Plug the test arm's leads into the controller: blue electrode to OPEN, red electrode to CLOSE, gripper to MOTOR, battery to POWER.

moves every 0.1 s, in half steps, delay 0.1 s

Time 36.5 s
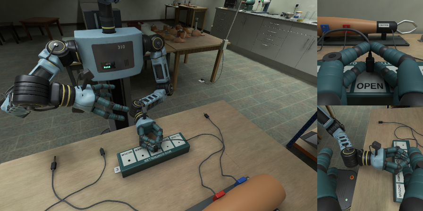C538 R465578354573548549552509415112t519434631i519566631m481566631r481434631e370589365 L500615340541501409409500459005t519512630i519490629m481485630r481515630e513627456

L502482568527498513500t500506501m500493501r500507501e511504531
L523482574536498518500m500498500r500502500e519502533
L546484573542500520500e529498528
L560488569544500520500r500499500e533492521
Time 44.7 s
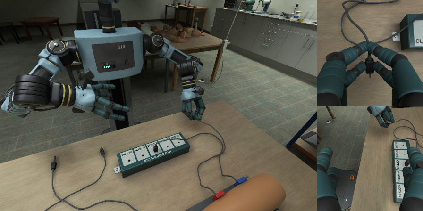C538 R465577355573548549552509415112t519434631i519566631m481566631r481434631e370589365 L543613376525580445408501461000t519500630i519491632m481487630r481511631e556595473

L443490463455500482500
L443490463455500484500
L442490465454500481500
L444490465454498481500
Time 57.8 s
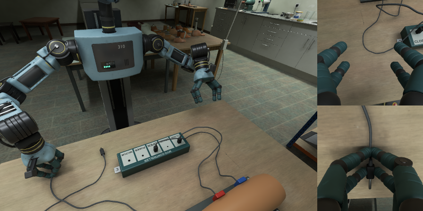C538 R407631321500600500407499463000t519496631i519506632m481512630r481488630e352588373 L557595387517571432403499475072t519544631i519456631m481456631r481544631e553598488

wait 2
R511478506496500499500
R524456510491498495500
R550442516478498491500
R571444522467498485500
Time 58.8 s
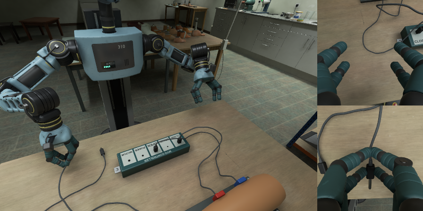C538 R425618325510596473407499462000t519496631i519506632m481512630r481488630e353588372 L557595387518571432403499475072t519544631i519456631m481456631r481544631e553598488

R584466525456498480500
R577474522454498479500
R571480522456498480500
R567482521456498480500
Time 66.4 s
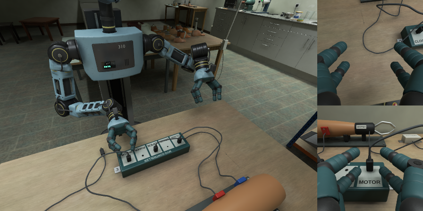C538 R473613335542511410409500458030t519477631i519523631m481523631r481477631e381629409 L557595387517571432403499475072t519544631i519456631m481456631r481544631e553598488

R477488518534482524500r500501500
R480490510534482524500
R481490508534482524500e499480449
R481490507536482524500
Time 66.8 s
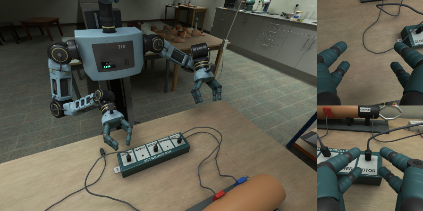C538 R469612338547535419414497449028t519478631i519522631m481522631r481478631e378628404 L557595387517571432403499475072t519544631i519456631m481456631r481544631e553598488

R481490507536482524500
R481490507534480524500
R481490507535480522500
R481490507534482524500
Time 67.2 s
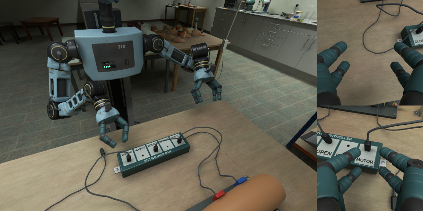C538 R466611339549557433421497439028t519478631i519522631m481522631r481478631e380624396 L557595387517571432403499475072t519544631i519456631m481456631r481544631e553598488

R479490508536484524500
R469498511536490524500
R455508517536500524500
R440520523534510524500e502490486
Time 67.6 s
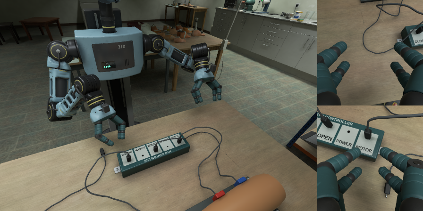C538 R463610340545573449426499433028t519478631i519522631m481522631r481478631e385621389 L557595387517571432403499475072t519544631i519456631m481456631r481544631e553598488

R432528529533518523500e492496493
R425534531531524522500e472490489
R425536531529526522500e444474472
R433532527527524521500e429458460
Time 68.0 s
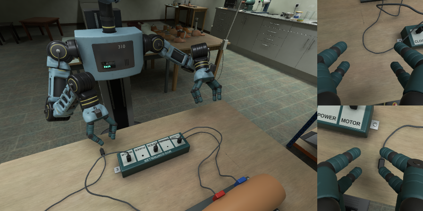C538 R451615346530588463420502440028t519478631i519522631m481522631r481478631e384619387 L557595387517571432403499475072t519544631i519456631m481456631r481544631e553598488

R443526520522520517500e432452462
R462518513515514511500e455466475
hold
R492504504
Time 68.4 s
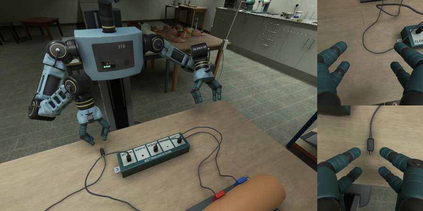C538 R442620349518594471414500449028t519478631i519522631m481522631r481478631e373613381 L557595387517571432403499475072t519544631i519456631m481456631r481544631e553598488

hold
hold
R502506492507500504500e507488485
R510512482514500509500e513478473
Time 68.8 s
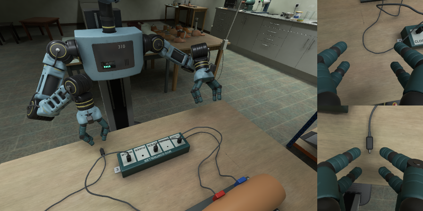C538 R442620349517594472414501450028t519478631i519522631m481522631r481478631e372612381 L557595387517571432403499475072t519544631i519456631m481456631r481544631e553598488

R517518472521500513500e525466460
R522522463526500517500e535460457
R523526459530500518500e544458455
R523528459532500519500e547456458
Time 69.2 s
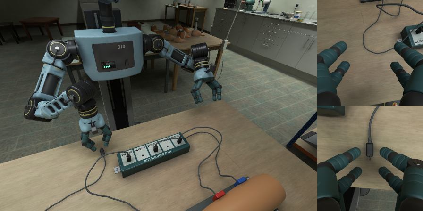C538 R445624344509598484414500450028t519478631i519522631m481522631r481478631e375608375 L557595387518571432403499475072t519544631i519456631m481456631r481544631e553598488

R520532462525500514500e538460466
R517534468518500510500e525466474
R510530480e509476484
R505520491e501486490
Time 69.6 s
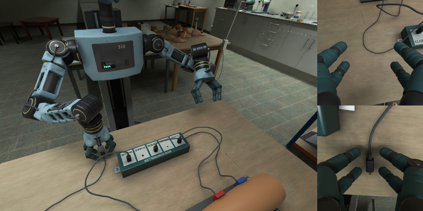C538 R448629338500600499414499450028t519478631i519522631m481522631r481478631e382601369 L557595387518571432403499475072t519544631i519456631m481456631r481544631e553598488

R501510498e495492496
hold
hold
R497500501
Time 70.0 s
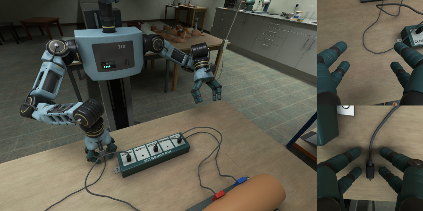C538 R449631338500600500414500450028t519478631i519522631m481522631r481478631e382599368 L557595387517571432403499475072t519544631i519456631m481456631r481544631e553598488

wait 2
Rt500505500i500495500m500495500r500504500
hold
Rt500505500i500495500m500495500r500504500
Rt500505500i500495500m500495500r500504500
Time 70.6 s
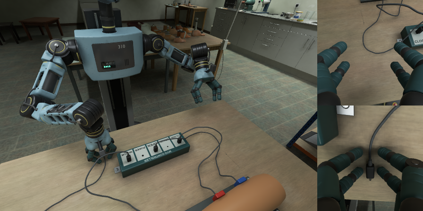C538 R449631338500600500414500450020t519482631i519519631m481519631r481481631e382599368 L557595387517571432403499475072t519544631i519456631m481456631r481544631e553598488

Rt500505500i500495500m500495500r500504500
Rt500505500i500495500m500495500r500504500
Rt500505500i500495500m500495500r500504500
Rt500505500i500495500m500495500r500504500
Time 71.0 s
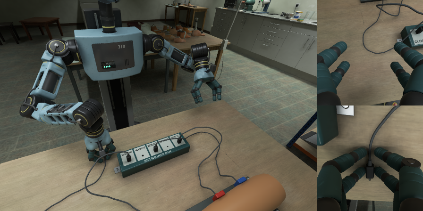C538 R449631338500600500414500450010t519487631i519514631m481514631r481484631e382599368 L557595387517571432403499475072t519544631i519456631m481456631r481544631e553598488

Rt500505500i500495500m500500499r500499500
Rt500505500i500495500m500500499
Rt500505500i500495500
Rt500505500i500495500
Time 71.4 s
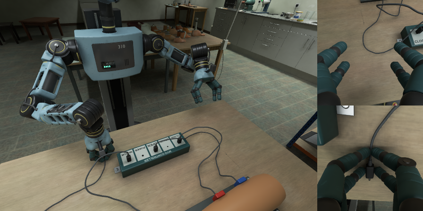C538 R449631338500600500414500449000t519493631i519509631m481514631r481484631e382599368 L557595387517571432403499475072t519544631i519456631m481456631r481544631e553598488

Rt500506499i500494499
Rt500506499i500492499
Rt500503499i500496499
Rt500516491i500477487m500480491r500521491
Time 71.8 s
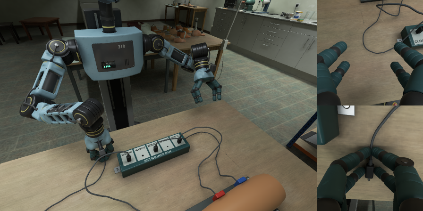C538 R449631338500600499414500449000t518494633i519509633m481514631r481483631e382599368 L557595387517571432403499475072t519544631i519456631m481456631r481544631e553598488

Rt500528481i500460470m500463477r500538477
Rt500536471i500452453m500455462r500546462
Rt500535472i500453454r500544463
Rt500533474
